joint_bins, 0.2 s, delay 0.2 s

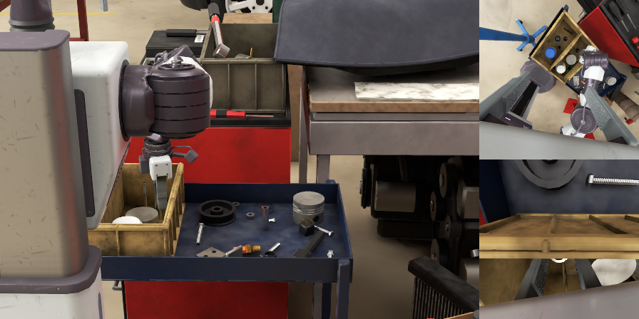R joints 82 -2 -124 38 -61 20 32, 623 -93 42, 0 0 -100, -97 -26 0, 37. L joints 155 -6 -147 76 -39 76 -159, 511 41 550, 0 0 -100, 45 -89 0, 104. Torso joints 604. Camera -1102 -351 911, 92 4 -40, 3 -100 -1

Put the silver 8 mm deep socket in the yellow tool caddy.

136 134 136 143 121 122 131 91 128 128 128 128 128 128 128 255 128
